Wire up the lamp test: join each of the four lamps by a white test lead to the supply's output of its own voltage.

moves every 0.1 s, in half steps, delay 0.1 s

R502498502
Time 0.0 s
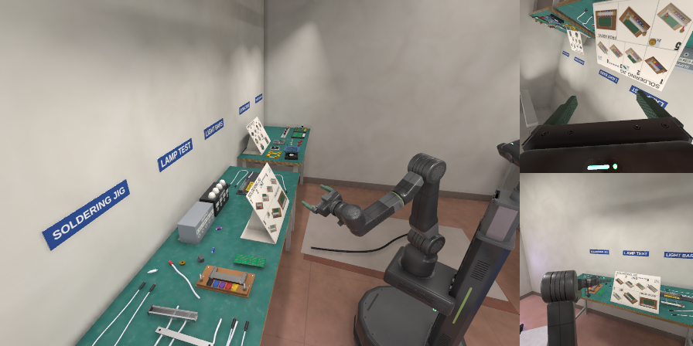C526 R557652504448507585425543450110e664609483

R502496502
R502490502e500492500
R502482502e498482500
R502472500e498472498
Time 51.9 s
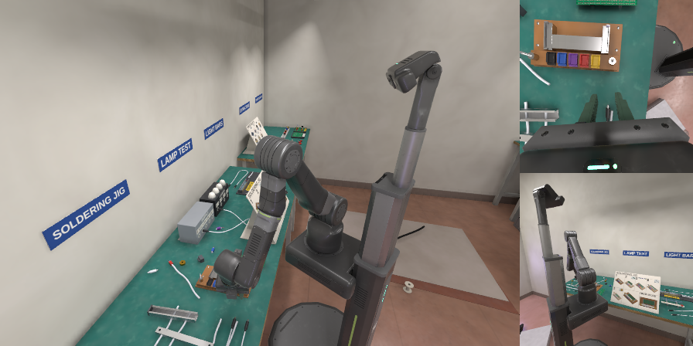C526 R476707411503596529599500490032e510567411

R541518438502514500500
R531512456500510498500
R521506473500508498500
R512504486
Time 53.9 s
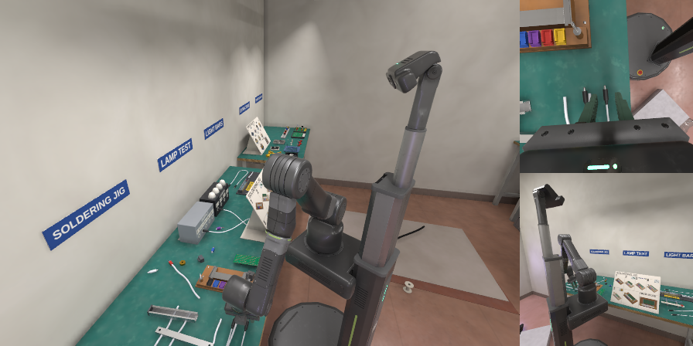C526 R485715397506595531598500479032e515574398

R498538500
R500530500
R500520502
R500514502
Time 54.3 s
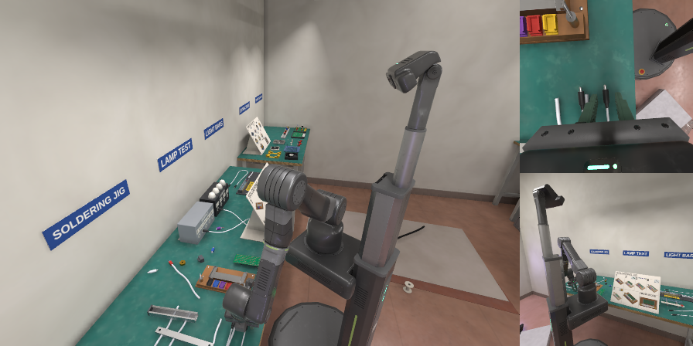C526 R485723397506595530598500480032e512581394

R500508502
R500504502
hold
R500502502500500500468
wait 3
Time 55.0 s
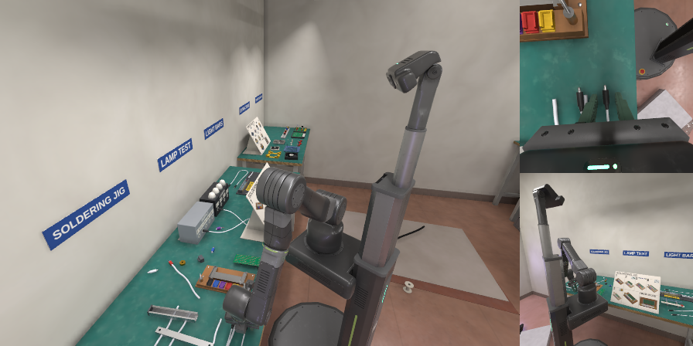C526 R485724397506595530598500480032e511582393

hold
R498502502
hold
hold
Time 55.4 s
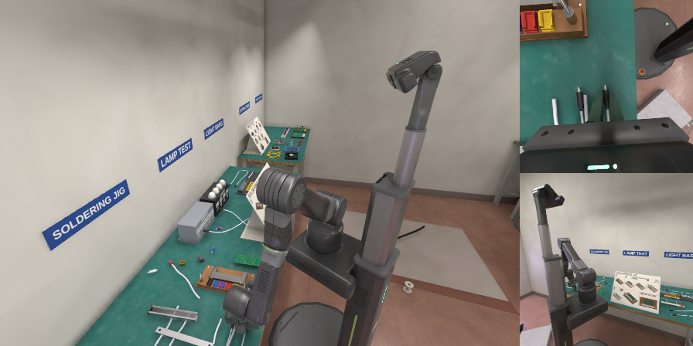C526 R485724396506595530598500480011e511582393

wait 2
R500484502
R498464502
R498440498500498500500
R497422492500496500500
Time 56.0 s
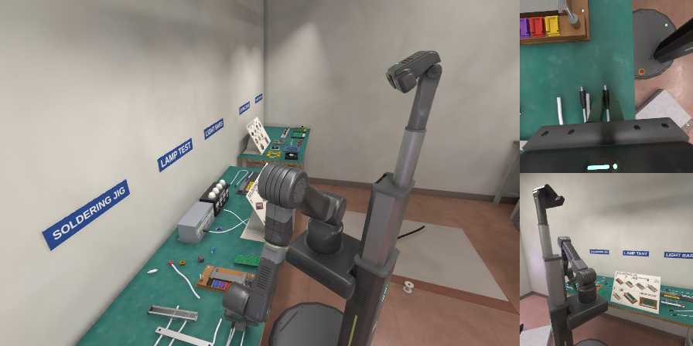C526 R484719396506595530598500480011e513579395

R496408480500490500500
R490402471502486500500
R485400460502482500500
R480404450502478502500
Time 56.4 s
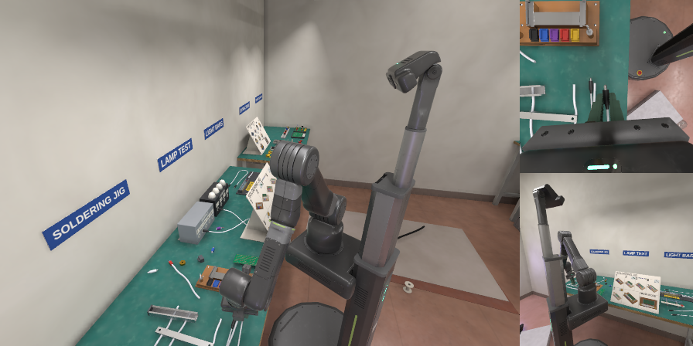C526 R483699391503595531599500488011e520567402

R479406444502474502500
R479408442504474500500
R479406442504474500500
R479406442504474501500
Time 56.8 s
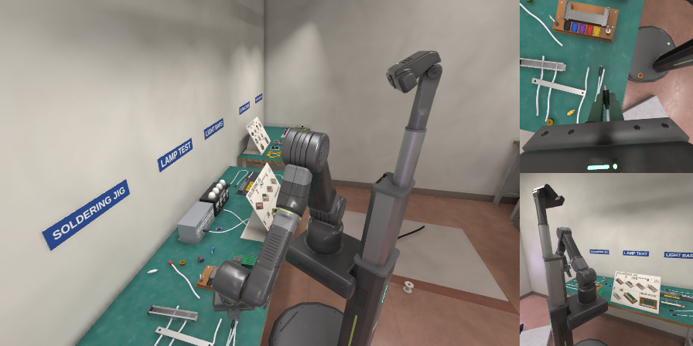C526 R478679379497594533600501507011e527560406

R479406448504474501500
R480406454504474500500
R480406466502474500500
R479404480502472502500
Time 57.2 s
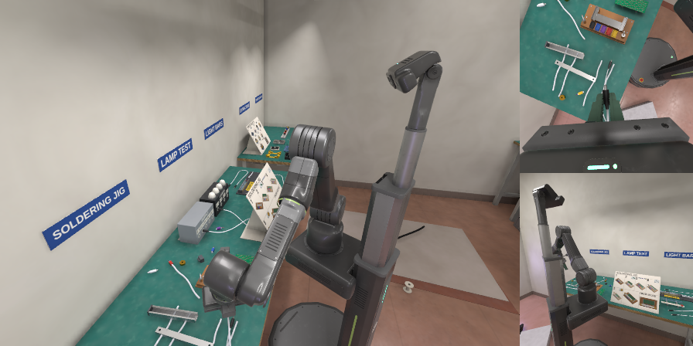C526 R473656367489593534596501528011e532557408

R482402498502472502500
R483400512500472502500
R483398526500470502500
R484396536500468504500
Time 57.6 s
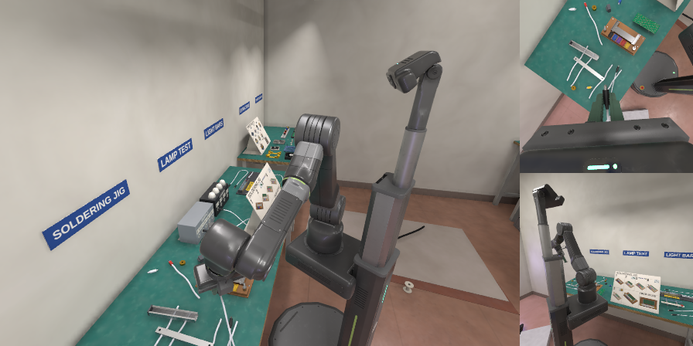C526 R470638367482593532589502546011e536552414

R483396544500470504500
R484398546500470504500
R483398544502470504500
R485396544503470506500
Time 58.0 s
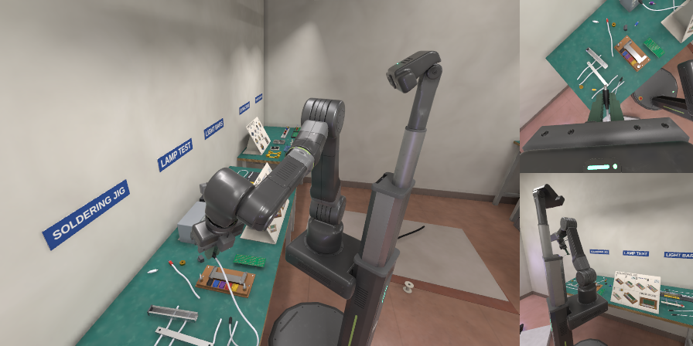C526 R466615376472592527576504565011e541544427

R485396544503470506500
R486396546505470505500
R486396546505470505500
R485394544505470505500
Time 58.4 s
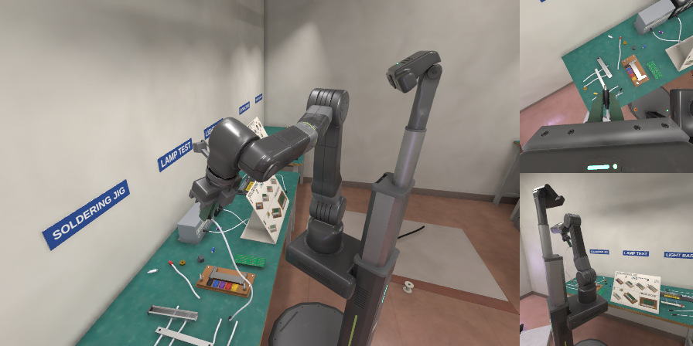C526 R463593385463590522559504581011e547540438

R486394546507470507500
R485398544507470507500
R485404542507472507500
R487410538505476507500
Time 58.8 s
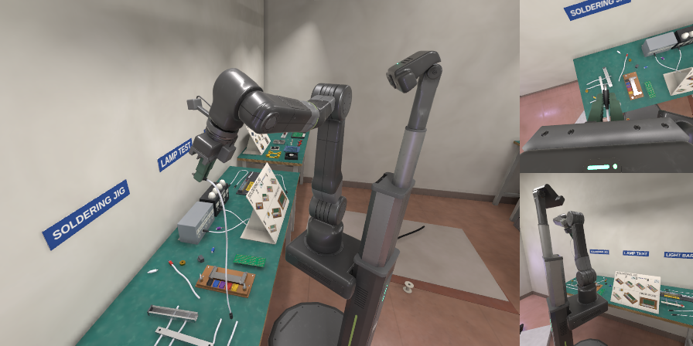C526 R460571394455588516539503592011e551537446

R490428532505480505500
R493446525505486505500
R496464517504490503500
R499478510502494502500
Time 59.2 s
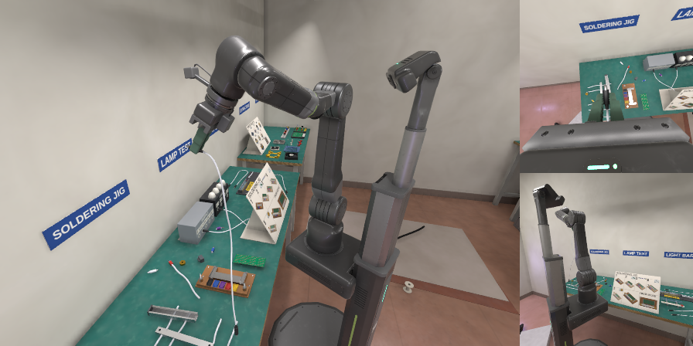C526 R458557399449585513526501597011e552536450

R499488506
hold
R500498504
hold
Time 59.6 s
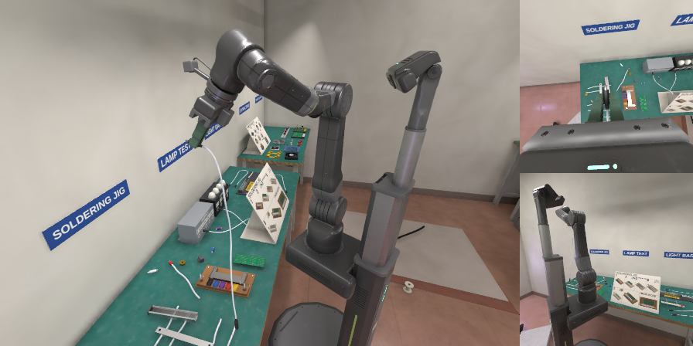C526 R458555400448585513524500597011e552536450

hold
hold
R500498504500498500500
hold
